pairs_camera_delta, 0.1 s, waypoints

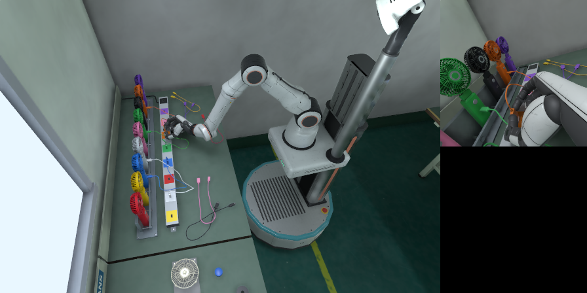R -315 -78 1482, -84 44 31, -19 -78 60, 1, tips 24 51 154, 26 82 156, 9 64 89, -14 61 80, -32 59 72. Base. Camera 1137, -1 -64 -77

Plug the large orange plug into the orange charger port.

position x=+0 y=+3 z=+1 rotation rx=+0.1 ry=+0.5 rz=-0.3 grip=-1 thumb thumb_x=+3 thumb_y=+18 thumb_z=-8 index index_x=+4 index_y=-16 index_z=-8 middle middle_x=+0 middle_y=-1 middle_z=+1 ring ring_x=+0 ring_y=+0 ring_z=+0 little little_x=+1 little_y=+0 little_z=+0 | base forward=+0 left=+0 turn_left=+0.0
